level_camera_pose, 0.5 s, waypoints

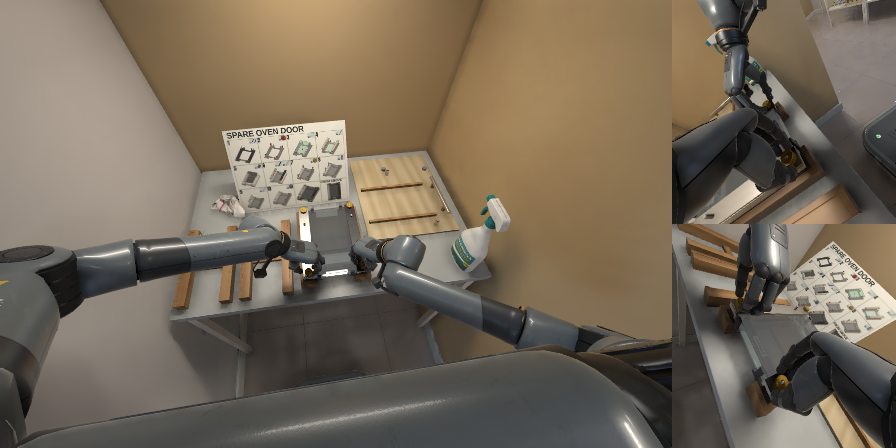R 80 711 347, 1 100 0, -67 0 75, 23, tips 17 27 124, 25 67 125, 6 66 124, -13 41 65. L -87 709 327, -1 100 -1, -99 -1 -11, 24, tips 17 -27 124, 25 -67 124, 6 -67 124, -13 -41 67. Base. Camera 760, 0 82 57, 100 0 0
R520678337501600500433500575023t500500500i500500500m500500500r500500500 L478677332499600499401499489024t500500500i500500500m500500500r500500500 B500500500

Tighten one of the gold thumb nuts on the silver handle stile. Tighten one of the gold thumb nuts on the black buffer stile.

R520678337500600500401500516023t501500499i500501500r500499501 L479677331500600500429500429024
